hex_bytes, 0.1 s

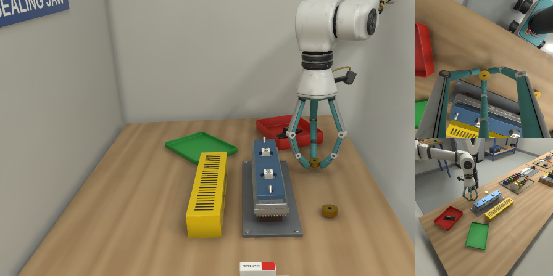R 201 401 863, 0 100 0, -15 0 -99, 22, tips 0 -16 199, 16 9 199, -15 9 199. Base. Camera 429, -2 36 93, 100 7 0

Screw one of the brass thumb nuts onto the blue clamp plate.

7F17FB7CF80A808747F56800800800800800800800800800800800800
